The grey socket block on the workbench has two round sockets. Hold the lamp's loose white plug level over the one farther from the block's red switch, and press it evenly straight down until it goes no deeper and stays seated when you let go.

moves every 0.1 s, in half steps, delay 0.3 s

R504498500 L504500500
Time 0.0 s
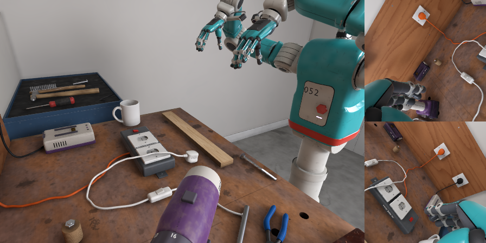C525 R520519437500600500412500452063t510492581i514569582m503570583r492570580l481569568e553516484 L533520376500600500588500548063t510508581i514431582m503430583r492430580l481431568e588502352

hold
Rr500493501l500499501
Ri501500500m501500500r500472496l501484505
Ri502500500r501461481l504464497
Rm501500500r502467465l505460479
Rm501500500r501484469l503475470
Rr501497482l501493476
Rl500501490
Rl500500498
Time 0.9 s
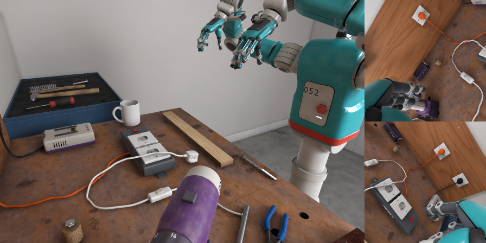C525 R520519437500600500412500452063t510492581i516569582m504570583r493527554l486527558e553516484 L533520376500600500588500548063t510508581i514431582m503430583r492430580l481431568e588502352

Rl500500499
Rl500500498e489510491
hold
Re484516488
Re482518484
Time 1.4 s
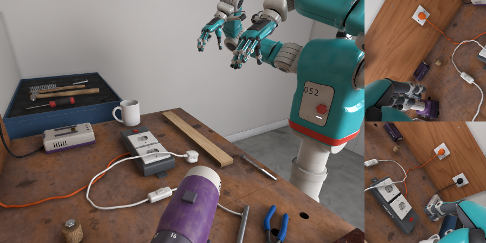C525 R520519437500600500412500452063t510492581i516569582m504570583r494527544l486526541e553516484 L533520376500600500588500548063t510508581i514431582m503430583r492430580l481431568e588502352

Re482518482
Re482520482
Re479524478
R503502496498502502500e481524480 L506498497
R502512486489510505500e491524493 L505498495
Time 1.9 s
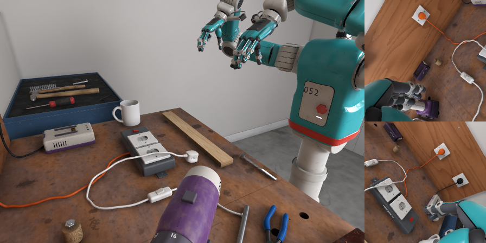C525 R520519437500600500412500452063t510492581i516569582m504570583r494527544l486526540e549520482 L533520376500600500588500548063t510508581i514431582m503430583r492430580l481431568e588502352

R499522474477520511500e506520513 L507498495
R497534462466526516500 L509500493
R497542456458530519500 L511500491
R496550450450530520500 L509500489
R494554448446530521500 L509500489
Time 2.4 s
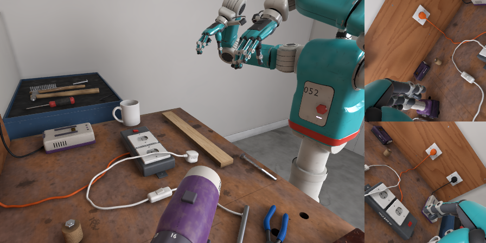C525 R519523433494599489408491461063t510492581i516569582m504570583r494527544l486526540e547526480 L533520375500600500588500548063t510508581i514431582m503430583r492430580l481431568e588502351

R495556446446532517500 L511500489
R495558446445534511500 L511498489
R496558448444538507500 L508498487
R494558452446544503500 L508500487
R497558456451550498500 L511500489
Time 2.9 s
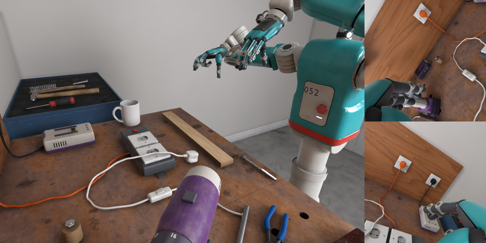C525 R515538418468580449406465503063t510492581i516569582m504570583r494527544l486526540e552534485 L535520373500600500588500548063t510508581i514431582m503430583r492430580l481431568e590503349

R497558458457554493500 L511500489
R497558462461560491500 L511498489
R500556468466562488500 L511498489
R503550475474560487500e507546410 L511500491
R504542481482554488500e516538417 L509500491
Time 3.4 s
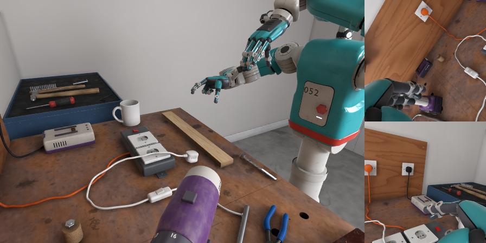C525 R513553406444557441420480557063t510492581i516569582m504570583r494527544l486526540e547556465 L536520369500600500588500548063t510508581i514431582m503430583r492430580l481431568e592503346

R502532488487546492500e531544428 L507500493
R503526494491534491500e541544438
R504514500497520494500e528526464 L504498500
L504498500
hold
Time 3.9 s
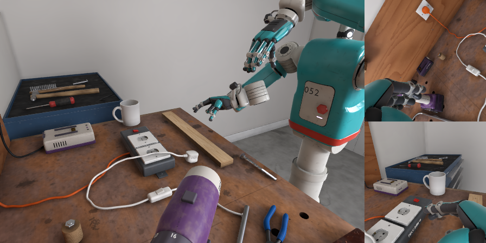C525 R512564402427556461452499588063t510492581i516569582m504570583r494527544l486526540e553568445 L538520367500600500588500548063t510508581i514431582m503430583r492430580l481431568e593503345

hold
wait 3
R504498501 L506498503
hold
hold
R502498502
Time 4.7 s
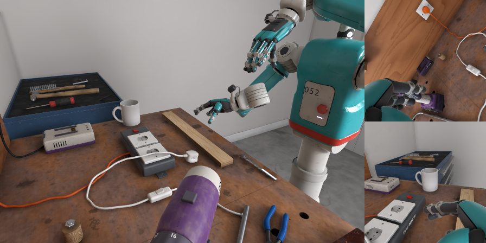C525 R513564402426556463455499589063t510492581i516569582m504570583r494527544l486526540e555569444 L538520367500600500588500548063t510508581i514431582m503430583r492430580l481431568e594503344

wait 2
R502504502e513516490 L502506502e494514501
R502516502e533544478 L502518500e486540500
R504534500e548568468 L502534500e480564499
R504548500e554576465 L504548500e478576499
R502556500e558574465 L504556501e480582499
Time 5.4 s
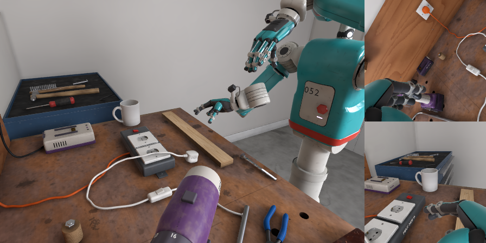C525 R513565402426556463455499589063t510492581i516569582m504570583r494527544l486526540e558573442 L538521367500600500588500548063t510508581i514431582m503430583r492430580l481431568e592506344

R502550502e548564468 L502552502e482574500
R502544502e540554469 L502544502e484566502
R502538502e536548467 L504538501e484560504
R502534502e537544461 L504534501e485558506
R502524502e536538453 L504526501e483552508
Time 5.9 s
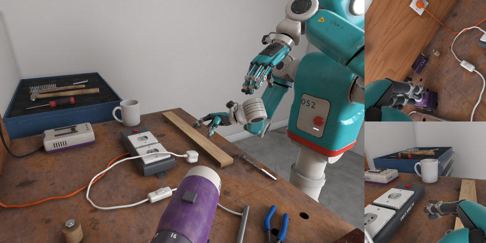C525 R513578402426556463455499589063t510492581i516569582m504570583r494527544l486526540e571591434 L538534367500600500588500548063t510508581i514431582m503430583r492430580l481431568e588525344

Re531518460 Le487532508
hold
L502498504
hold
R502500502
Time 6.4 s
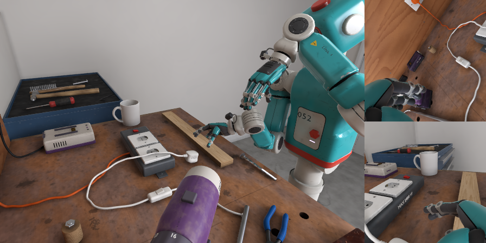C525 R513584402426556463455499589063t510492581i516569582m504570583r494527544l486526540e579598425 L538540367500600500588500548063t510508581i514431582m503430583r492430580l481431568e585535345

Rt500503501i500498501m500498500
R496510500500500498500t500507501i500493501m500488500
R488522498501500494500m500489500e479500511
R481534494503500490500m500495500e468498516
R477540493504500487500t500503500i500497500m500498500e466496514
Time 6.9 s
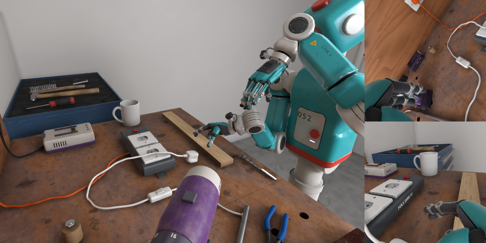C525 R513584402426556463455499589063t510493581i516569582m504569583r494527544l486526540e580598425 L538540367500600500588500548063t510508581i514431582m503430583r492430580l481431568e585535345

R479540493505500489500t500503500i500497500e469496514
R483534494t500504500i500497500e472496516
R489524495t500505500i500499500m500497500e478498515
R494516497t500500499i500501500m500499500e483498510
R498508498t500510500i499496500m500494499e489498505
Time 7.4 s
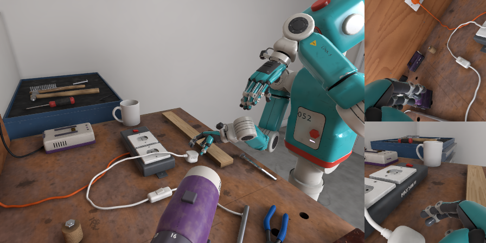C525 R508593400431563465455500589049t510501582i516561583m504559583r494527544l486526540e573598429 L538540367500600500588500548063t510508581i514431582m503430583r492430580l481431568e585535345

Rt500499500i500499500m500501500
R502500502
Rt500496500
hold
Rt500504500i500497500m500495500
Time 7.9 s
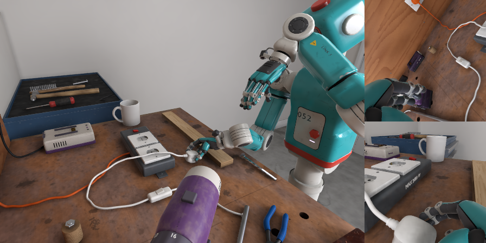C525 R506597399431564465455500589041t510507582i515558583m504556583r494527544l486526540e570598431 L538540367500600500588500548063t510508581i514431582m503430583r492430580l481431568e585535345

hold
Rm500495500
Rt500504500i500497500m500495500
Rt500504500i500497500m500495500
Rt500504500i500497500m500495500
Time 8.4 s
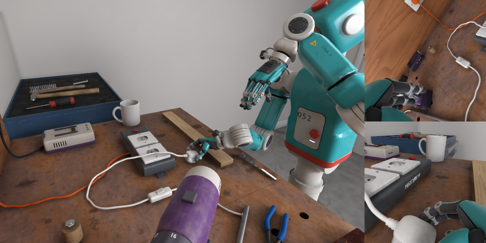C525 R506597399431564465455500589037t510507582i516556583m504553583r494527544l486526540e570598431 L538540367500600500588500548063t510508581i514431582m503430583r492430580l481431568e585535345

Rt500504500i500496500m500494500
Rt500499500i500495500m500500499
Ri500494499m500500499
Ri500493499
Ri500495500
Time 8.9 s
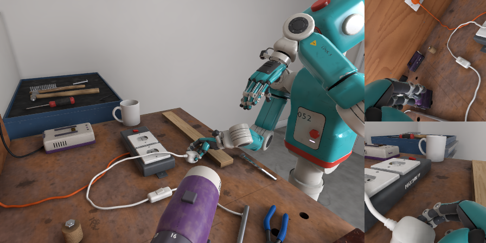C525 R506597399431564465455500589030t510510583i516550583m504549583r494527544l486526540e570598431 L538540367500600500588500548063t510508581i514431582m503430583r492430580l481431568e585535345

Rt500510498i499496499m500496499
Rt501522495i499493498m500491497r500500498l501500498
Rt503530491i498488496m499488496
Rt503526491i498486495
Rt503527491i498484495m499487496r500500498l500500498
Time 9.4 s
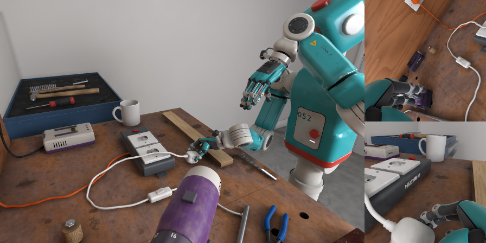C525 R506597399431564465455500589028t510510582i516547583m504548582r494527544l486526539e570598431 L538540367500600500588500548063t510508581i514431582m503430583r492430580l481431568e585535345

hold
Rt502526491r500500498
hold
Rt502527490r500500498l500500498
R502486502
R500468500502498498500e474488499
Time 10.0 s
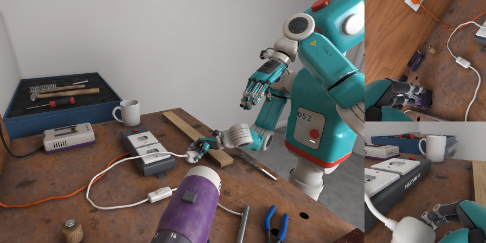C525 R506597399431564465455500589026t510512582i515547583m504547582r494527540l486526536e570598431 L538540367500600500588500548063t510508581i514431582m503430583r492430580l481431568e585535345

R498448500503498496500e461480493
R494434501505498493500e459472481
R488428499505498493500e458466471
R480424499505498493500e454458467
R468428498505498493500e452448468
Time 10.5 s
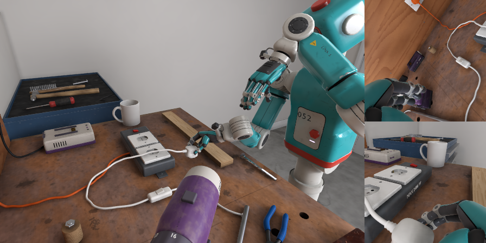C525 R505588399434566466454499589025t510512582i515547583m503547582r494527538l486526534e564594430 L538540367500600500588500548063t510508581i514431582m503430583r492430580l481431568e585535345

R455436496505498493500e452442472
R441456495505500493500e455442477
R431478495505498493500e460444485
R429502495505498493500
R431524495505498493500t501526491r500501499l500501500
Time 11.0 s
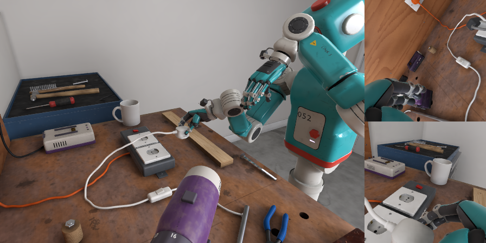C525 R494572398439572468452498588025t510512582i515547583m503547582r494527538l486526534e552582423 L538540367500600500588500548063t510508581i514431582m503430583r492430580l481431568e585535345

R441540495505498493500
R453548496505498495500
R468546498503498496500
R480538500504500498500
R492522501
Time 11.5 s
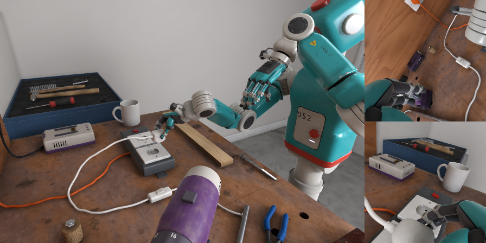C525 R478577396444578471451497587025t509512582i515547583m503547582r494528538l486527534e547573421 L538540367500600500588500548063t510508581i514431582m503430583r492430580l481431568e585535345

R502508502500500500500
hold
hold
R504498503
hold
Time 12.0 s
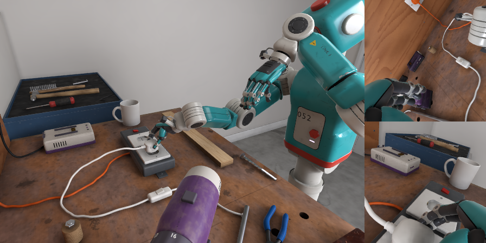C525 R474584396446579472450496587025t508512582i515547583m503547582r494528537l486527534e546569420 L538540367500600500588500548063t510508581i514431582m503430583r492430580l481431568e585535345

hold
R508500503498500502500
R509502505494502503500
R509504505492502503500t504526491m500487495r499501499l500501499
R509504505494502503500
R506504503
R504506501
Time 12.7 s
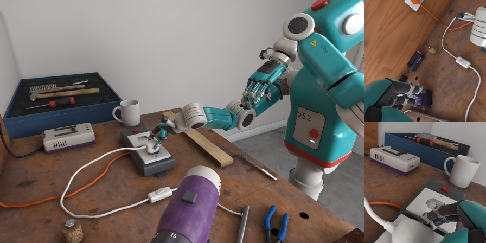C525 R474585396444578471451498587025t508512582i515547583m503547582r494528537l486527534e546570421 L538540367500600500588500548063t510508581i514431582m503430583r492430580l481431568e585535345

R504506501
R504506503
R504504503
R504502501
hold
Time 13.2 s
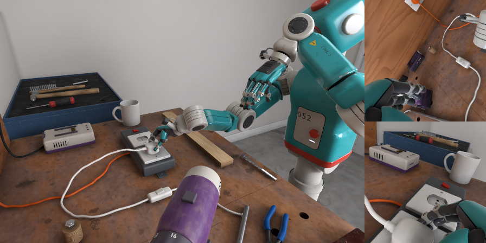C525 R475587396444577470452499588025t510512582i515547583m503547582r493528537l485528533e547572421 L538540367500600500588500548063t510508581i514431582m503430583r492430580l481431568e585535345

R504500501
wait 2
R504502501
R504506501
R504510501
R504514501
R502516502t500526491
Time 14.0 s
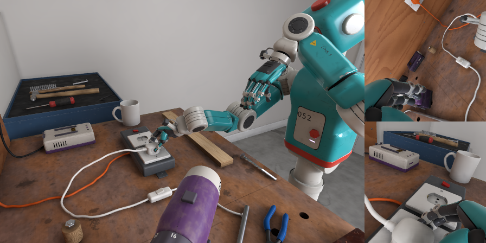C525 R475587396443577470452499588025t510512582i515547583m503547582r493528537l485528533e547572421 L538540367500600500588500548063t510508581i514431582m503430583r492430580l481431568e585535345

R502518502
R502520502
R502522500500500498500t501527490m500488496
R500500502500500500500
R500498502500500498500
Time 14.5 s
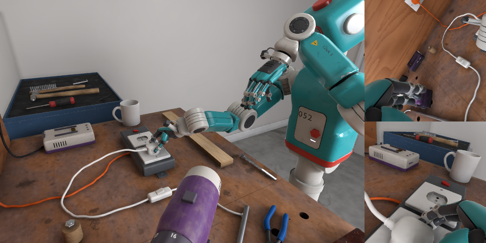C525 R475588396443576470452498587025t512512582i515547583m504546582r493528537l485528533e547572421 L539540367500600500588500548063t510508581i514431582m503430583r492430580l481431568e585535345

hold
R502502502
hold
hold
R502500502500500498500
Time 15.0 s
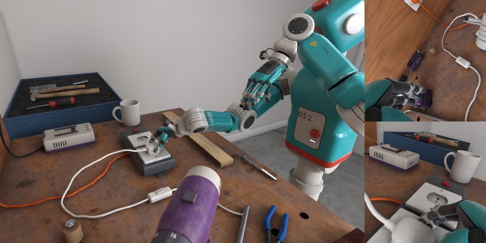C525 R475588396443576470452499588025t511512582i515547583m505546582r493528537l485528533e547572421 L538540367500600500588500548063t510508581i514431582m503430583r492430580l481431568e585535345

R502498502t503527491i499486496
R502496502
R504494501
R504494501t504528490
hold
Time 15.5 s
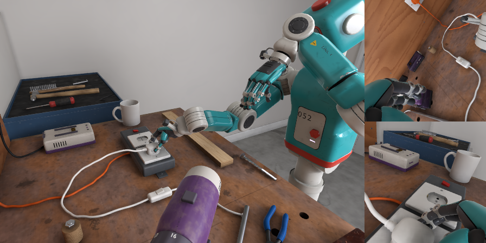C525 R475588396443577470452499588025t511511582i515547583m504546582r493528537l485528533e547572421 L538540367500600500588500548063t510508581i514431582m503430583r492430580l481431568e585535345

hold
R502496502t502515497i500493498m500494498
Rt500499500i500499500m500499500
Rt500498500i500502500m500502500
R504492501t500496499i500504500m500504500
R508488503t501491499i500511500m500511500r500500501l500500501
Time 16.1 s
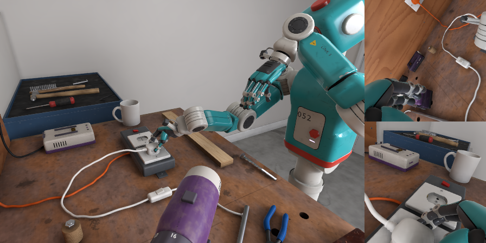C525 R475588396444577470452499588026t510511582i515547583m504547582r493528537l485528533e547572421 L538540367500600500588500548063t510508581i514431582m503430583r492430580l481431568e585535345

R513484506t500481498i500520499m500522500r500498502l501498502
R520470512t500485499i500516499m500518500r500499503l500499502
R526454515i500509500m500511500r500498503l500499504e497504510
R535436520t500499500i501504500r500500504e492500515
R541426523e492496513
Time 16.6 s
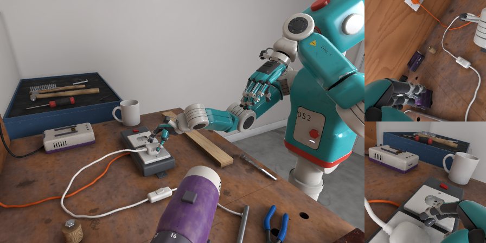C525 R476584397444577470452499588063t510493581i515566582m504567583r493527539l486526535e547573422 L538540367500600500588500548063t510508581i514431582m503430583r492430580l481431568e585535345

R543422523
R541424521r500500501
R534436518r500500501l501500501
R526450515
R515472508
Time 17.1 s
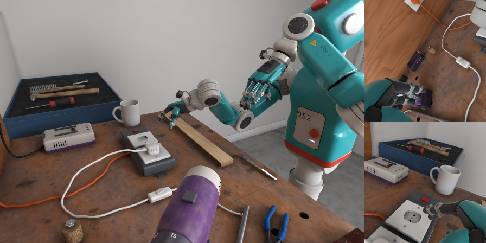C525 R486566402444577469452499587063t510492581i516569582m504570583r493527543l485526538e545573424 L538540367500600500588500548063t510508581i514431582m503430583r492430580l481431568e585535345

hold
R504498501
hold
hold
hold
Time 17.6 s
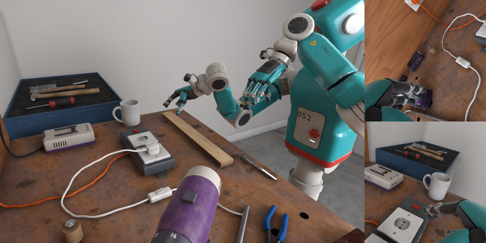C525 R489559404443577470452499588063t510492581i516569582m504570583r493527543l486526539e544571424 L538540367500600500588500548063t510508581i514431582m503430583r492430580l481431568e585535345

hold
hold
hold
hold
hold
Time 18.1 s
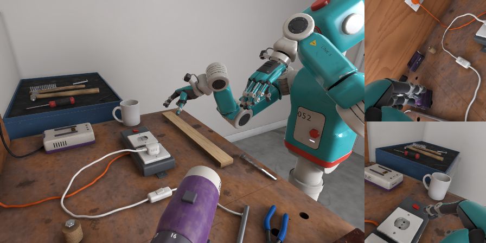C525 R489559404444577470452499588063t510492581i516569582m504570583r493527543l486526539e544571424 L538540367500600500588500548063t510508581i514431582m503430583r492430580l481431568e585535345

hold
hold
hold
hold
hold
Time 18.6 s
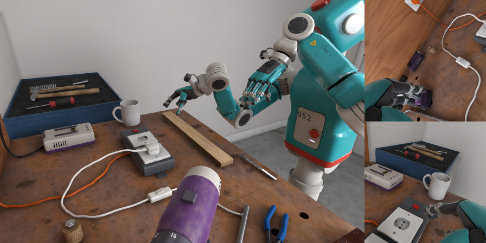C525 R489559404444577470452499588063t510492581i516569582m504570583r493527543l486526539e544571424 L538540367500600500588500548063t510508581i514431582m503430583r492430580l481431568e585535345

done
